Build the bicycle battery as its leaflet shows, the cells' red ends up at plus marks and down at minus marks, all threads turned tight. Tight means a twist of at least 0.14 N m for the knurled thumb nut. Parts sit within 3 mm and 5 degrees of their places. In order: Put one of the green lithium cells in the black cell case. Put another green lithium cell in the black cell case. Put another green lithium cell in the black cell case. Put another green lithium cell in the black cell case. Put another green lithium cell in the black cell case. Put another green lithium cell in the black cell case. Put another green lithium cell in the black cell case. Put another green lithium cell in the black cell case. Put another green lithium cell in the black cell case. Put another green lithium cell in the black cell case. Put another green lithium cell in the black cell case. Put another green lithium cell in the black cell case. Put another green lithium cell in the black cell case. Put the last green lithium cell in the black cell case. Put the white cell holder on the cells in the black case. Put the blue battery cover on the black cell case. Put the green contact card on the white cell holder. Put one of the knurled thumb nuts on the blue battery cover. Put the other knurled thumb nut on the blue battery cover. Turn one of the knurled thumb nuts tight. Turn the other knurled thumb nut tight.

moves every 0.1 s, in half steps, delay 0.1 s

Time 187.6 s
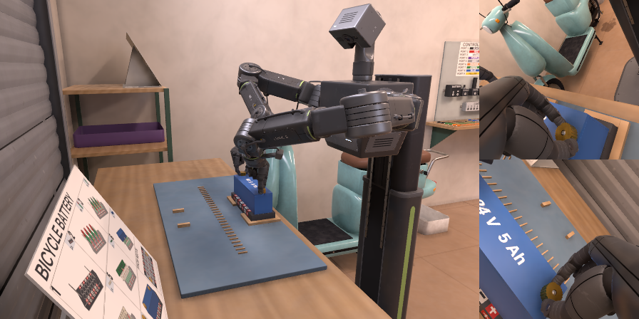C516 R502592533500600500408500461009t513525604i514553605m506538553r492534548l482534544e510515610 L515592490500600500455500411008t514475604i513446605m506462553r492465548l482466543e562530430

Rt499500500i500502500 Lt501501500i500499500r500501501
Ri500503500 L503498500497504500500t500501500i500498500
R503498503500472500500t500499499i500503500 L503500500497468500500t500502500i500498500
R501500502502426499500t500498499i500504500e519498560 L503500500497420500500t500503500i500497500e547490460
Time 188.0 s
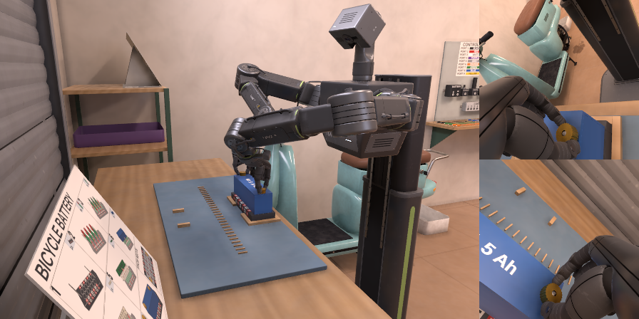C516 R502592533500600500406500467012t511523604i514557605m506538553r492534548l482534544e510516608 L515592490500600500449500414011t515477604i513444605m506462553r492466548l482466543e560530432

R503500503502388499500t500497499i500502500e530510588 L502500499498378501500t499505500i500496500m500501504r500500503l500500501e573476444
R504500502502370499500t500498500e530516585 L503500500500358500500t498504500i499495500m500500505l500501504
R504498502499380498500 L503498500501368502500t498503500i499495500m500500505r500501503
R500498500497400500500 L501498502503394503500m500500505r500500502e541434489
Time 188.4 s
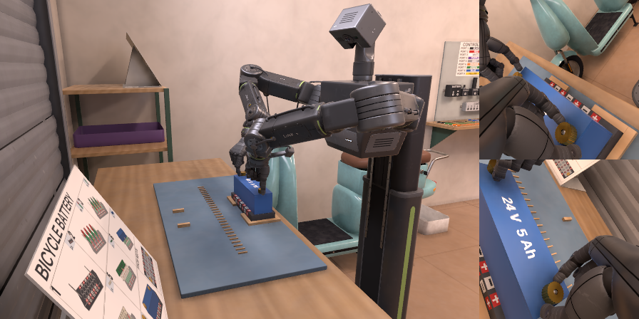C516 R503592533500600503449502414015t511521603i514559605m506538553r492534548l482534544e514517621 L516592490501600498522498402017t513481604i513440605m506463558r492466551l482467546e572523423

R497498500496422501500t500501500i500499500e506488508 L501500502503414503500i499496500m500501504r500500502l500500501
R496498498497432500500e499518511 L501500502501426502500r500500502l500500501
R498498501497436500500t500499500i500500501m500499502r500500502l500500501e494552515 L504498502500430500500i500499501l500500501e494418536
R501498502499436498500t501498501i500502501m500499504r500500503l500499503e492568515 L505498503500434500500m500500501r500500502l501500502e501474510
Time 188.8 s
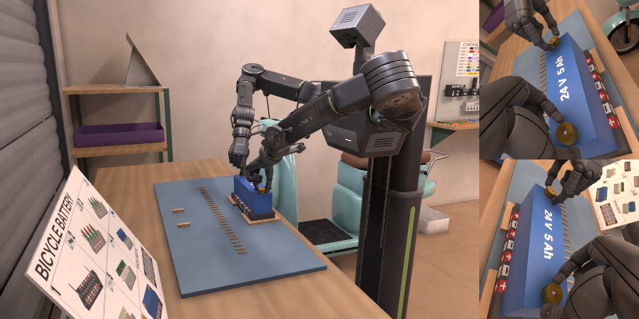C516 R502592533499600501491501400014t511521603i514558605m506537553r492534548l482534544e515518623 L515592490500600499565499424019t513482604i512437605m506464562r492467554l482467548e574508427

R501498502499436498500t501497501i499502500m500499506 L504500502502434499500e510538478
R502498499500438500500i499502500m500500505r500501504 L500500500501432502500e508570467
R503498497500432500500m500500505r500500503l501499502 L499500496500424503500i500501500l500500501
R503500497500412500500r500500503l501499502 L499500496498400501500
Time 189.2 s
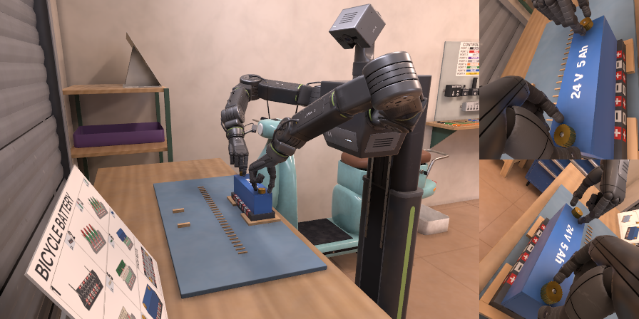C516 R502592533499600501529501404018t512518604i513561605m506536560r492534553l482533547e513527622 L516592490501600500590499456019t513482604i513438606m506464562r492467555l482467550e575516424

R503500500499398498500l501499502 L499500498498388501500e448530523
R501500502499422498500r500500502 L498498501500414503500
R501498502497458500500l500500501 L498498501500454503500
R503498500
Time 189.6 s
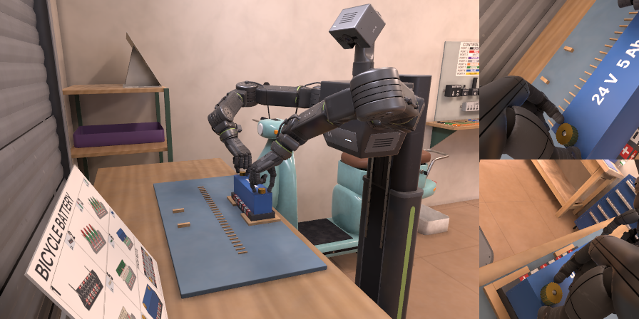C516 R502592533500600500569500428018t512518604i513561606m506536562r492534555l482532549e509533615 L515592490500600501600500506018t513482604i513438606m506464562r492467555l482467550e569520427

hold
Rl500501501
R503500500503490500500 L503500500499488498500
R501500502503450500500 L503502500499446498500e455486540
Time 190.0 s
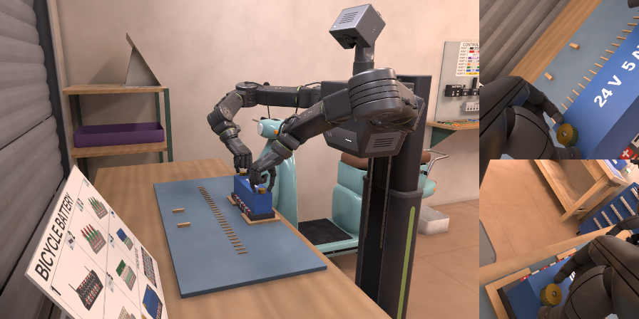C516 R502592533500600500571500430018t512518604i513561606m506536562r492534555l482533550e509533615 L516592490500600500600500509018t513482604i513438606m506464562r492467555l482467550e568520427

R501500502503418500500e479494429 L501500502499412498500e430454578
R502500499500428500500 L501498502498422501500e439454573
hold
R503498500500488500500 L504498499498486501500
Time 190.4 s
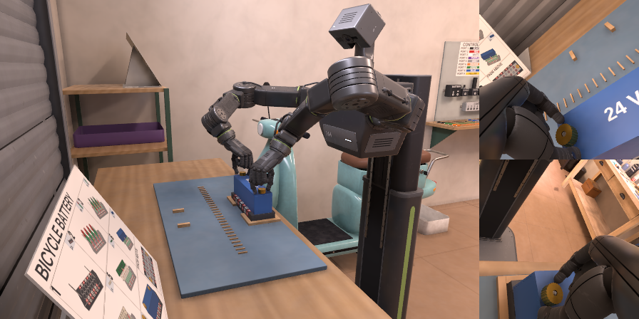C516 R502592533500600500592500462018t512518604i513561606m506536562r492534555l482533550e506532606 L515592490500600500587500549018t513482604i513439606m506464562r492467555l482467550e559514437

hold
hold
Rt500503500i500496500e499492496 Lt500497500i500505500e498492507
R501500502500502500500t500505500i500494500 Lt500496500i500506500e498484510
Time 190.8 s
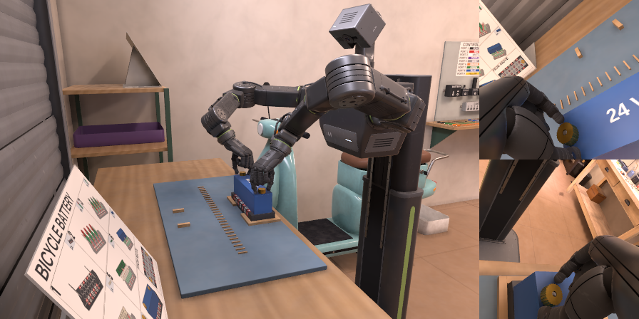C516 R502592533500600500593500463017t512519604i513560606m506536562r492534555l482533550e506532605 L516592490500600500587500550017t513482604i513440606m506464562r492467555l482467550e559513438

Rt500505500i500494500e499484493 L501500502t500496500i500507499e496480514
R503498500500500500500t500504500i500494500 Lt500496500i500507499e498480513
Rt500504500i500494500 Lt500496500
R503500500500500500500t500504500i500499500 Lt500496500i500501500e499482511
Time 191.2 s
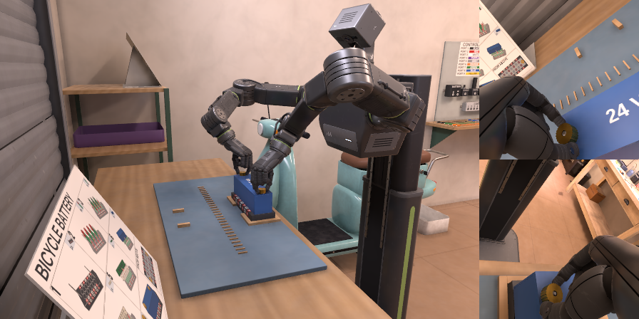C516 R502592533500600500593500462009t512523605i512554606m506536562r492534555l482533550e506530605 L516592490500600500587500550010t513477604i512445605m506464562r492467555l482467550e558510440

Rt500502499i501495498 Lt500498499i501503499
R501500502500506500500t501506498i502491497m500500499r500500499l500500499 L503498500500506500500t500494498i501508498m500500498r500499499l500500499
R503500500500534500500t501511497i502487496m500500497r500500497l500500498e507492523 L500500500500542500500t501490497i502513496m500500497r500500497l500500498
R503498500501568502500t501512497i502487496l501500498 L501500502502586499500l501500498e557524431
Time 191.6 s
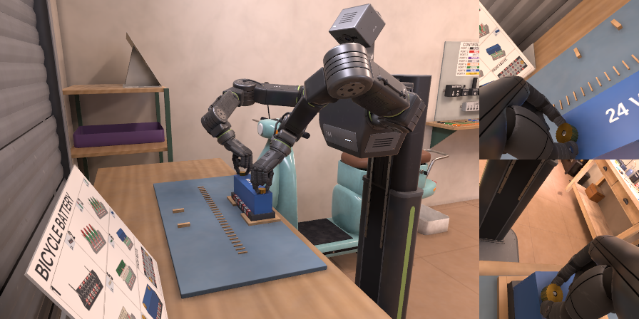C516 R502592533500600500590500457008t512524604i513553605m506536561r492534554l482533549e507530606 L515592490500600500590500544008t513476604i513447605m506464561r492466554l482467549e559508440

R501498502500592503500m500500497l501500498e522490570 L503500500502618499500t501489497m500500497r500500498l501500498e584554401
R501498502498602501500t502511497m500500497r500500498l501500498 L504498499500630500500r500500498l501500498e591568403
R500498500497602500500r500500498l500500498 L503500497500628500500m500500497r500500498l500500498e577554427
R501498502497598500500m500500497r500500498l500500498 L504500499503624500500r500500498l500500498
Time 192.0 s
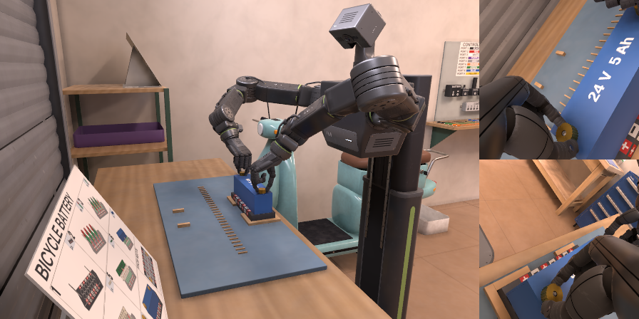C516 R502592533499600501553501415008t512525604i514553605m506536557r492534551l483533547e511527618 L516592490502600499596498473007t514475604i513446605m506464557r492466551l483467546e573516425

R501498502497590500500 L503500500503614500500e524496488
R501498502498582501500m500500498r500500498l500500498e518460521 L500500500504602502500t498492498m500500497r499500498l500500498e509520489
R501498502498576501500e515464511 L498500501503596503500e500570482
R503500503500578500500t502510497m500501498r500501498l500501498e510484512 L500500500503600500500
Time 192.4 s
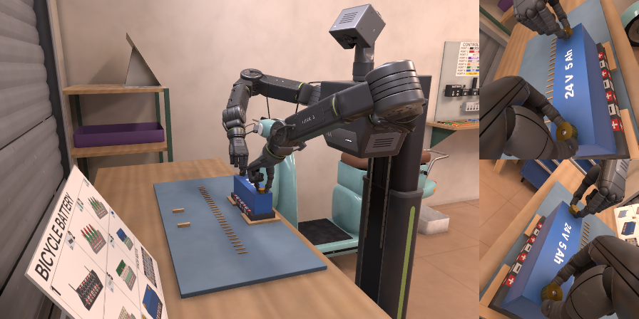C516 R502592533499600501504501400007t512525604i513553606m506537554r492534549l482533544e514520622 L516592490500600498560499420007t514474604i513446605m506463554r492467549l482467544e576520422

R504500502500584500500t502509497i501488496e504512515 L503500500503610497500t499493498i502511497m500499499r500499499l500499499
R501498502498568501500t501504499i500495499m499500500l501500500 L504498502503588497500t500497499i501505499e471558509
R500498500497540503500t500499500i501500500m500499501r500499501l500499501 L504500502504552499500t500501500i500501500m500500501r500500501l500500501
Rt500499500i500501500 Lt500502500i500499500r500501501l500501501
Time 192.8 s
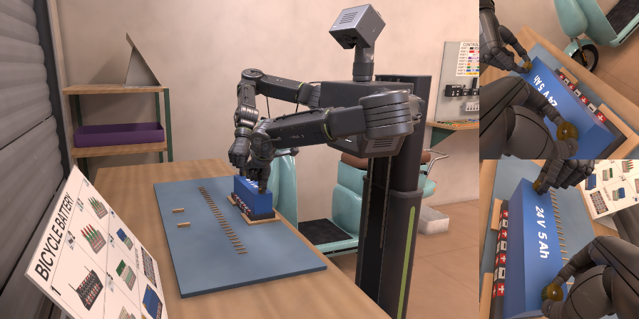C516 R502592533500600501464501407009t512524604i513554606m505537554r492534548l482533544e515521625 L515592490500600500512500401008t514475604i513445605m506463553r492466548l482466544e573531422

R503498500500500500500t500498500i500501500 L504498502500500500500t500502500i500498500
R504500502502474499500t500498500i500502500 L503500500499466498500t500502500i500498500
R501500502502442499500t500496500i500504500 L502500499497426500500t500504500i500496500
R501500502500420500500t500495500i500507499m500500504r500500502l500500501e492524496 L502500499498396501500e532442491
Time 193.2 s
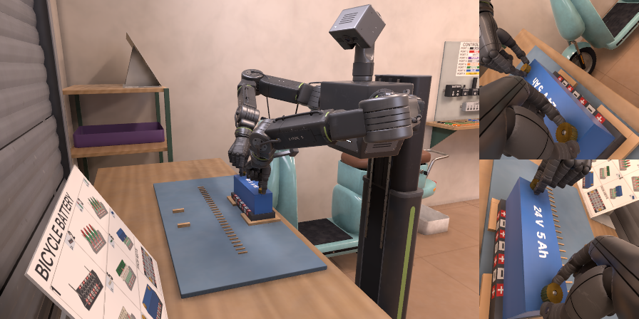C516 R502592533500600501476501403013t512522604i513557606m506536554r492534549l482533544e515521624 L515592490501600499528499404012t514478604i513443605m506463554r492467549l482467545e575529421

R500500500498412501500m500500505l500501503 L503500500500388500500i500496500e523446496
R500500500497412500500m500500505r500501504l500500503 L503500503501390502500e515488493
R500498500499408498500i499500500m499500504r500500503l500500503 L503502503501386502500i500497500
R502498499499402498500m499500503r500500503l500500502 L498500501500378503500i499497500
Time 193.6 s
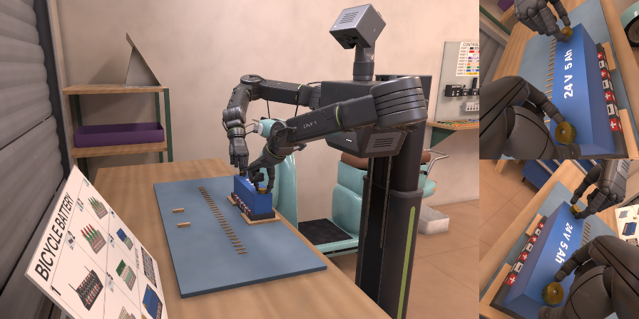C516 R502592533499600501529501404019t512518604i513563605m506536560r492534553l482533548e513528623 L516592490502600499581498442015t514480604i513441605m506463554r492467549l482467545e578525420

R503498497499398498500r499500502l501500502 L497500500501370504500
R502500499499396498500e472522430 L498498501500368503500e422506550
R502500499500396500500m500501501r500500501 L500498503500366503500e401460578
R503498500500400500500t501502500i500498500e476486413 L501498502497374503500t498499501i500500501m499500508r500499506l501500505e394408607
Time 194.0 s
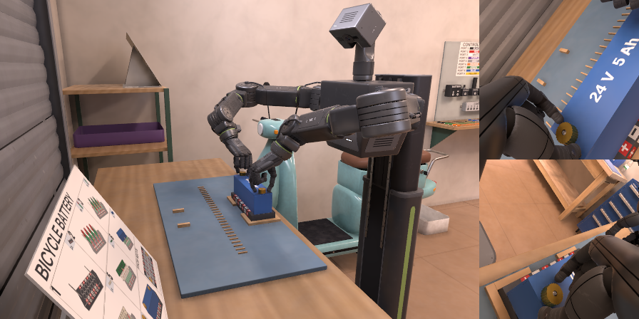C516 R502592533500600500579500439019t512518604i512562605m505536562r491534555l482533550e508533612 L516592490501600501599499516016t514480604i512439605m506463554r492467549l482467545e567526426

R503498500501430502500t501504500i500496500e484476435 L502498499496410501500t498497501i500503501e424408593
R501498502501466502500 Lt499496500i500504500e459434563
Rt500503500i500496500e497480484 L503498497497486500500t500495500i500505500r500500502e486466530
R502498499501502502500t500503500i500496500 L504498499497500500500t500499500i500506500e494476518
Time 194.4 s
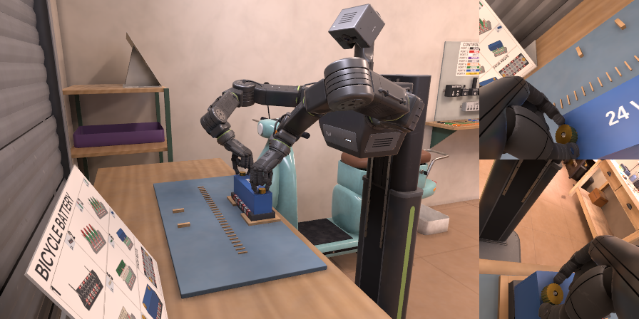C516 R502592533500600500594500466014t513522604i513558605m505537562r492534555l482533550e506530604 L515592490500600500585500553012t513477605i513442605m505463562r492466555l482467550e558514438

R502498499501504502500i500496500 Li500505500e498480513
Rt500503500i500496500 L502500499499504498500t500501500i501506500e499480511
R503500503500504500500t500503500i500496500 L501500502500504500500t500494499i501504499e501480510
R504500502500510500500t500499500i500499500 L503500500500512500500t500489497i501508497m500500498r500500498l500500499e505482503
